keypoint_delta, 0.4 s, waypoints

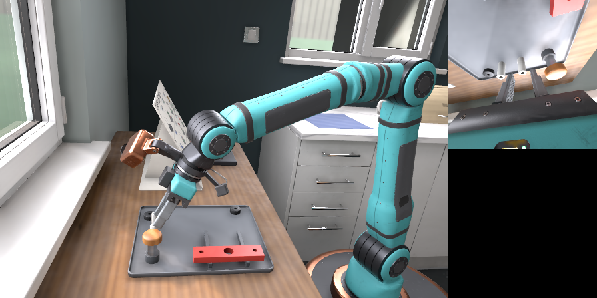R -113 405 625, -46 89 -6, 14 0 -99, 33. Camera 473, 3 35 94, 100 -8 0

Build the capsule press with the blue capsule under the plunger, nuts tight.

R493529499
